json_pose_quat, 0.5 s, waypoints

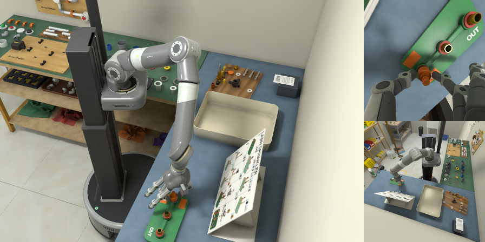R 303 -481 62, -12 -4 -99, -93 -33 12, 37, tips 0 -31 176, 30 111 168, 0 29 178, -30 111 168. Base. Camera 337 -1371 1413, 0 70 -71, 100 -1 0
{"arm": {"position": [0.303, -0.481, 0.062], "rotation": [0.048, 0.816, -0.575, -0.037], "gripper": 0.037, "thumb": [0.000, -0.031, 0.176], "index": [0.030, 0.111, 0.168], "middle": [0.000, 0.029, 0.178], "ring": [-0.030, 0.111, 0.168]}, "base": [0.000, 0.000, 0.000]}

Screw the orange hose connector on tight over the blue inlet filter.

{"arm": {"position": [0.303, -0.482, 0.063], "rotation": [0.060, 0.997, -0.044, -0.001], "index": [0.030, 0.124, 0.158], "ring": [-0.030, 0.124, 0.157]}}
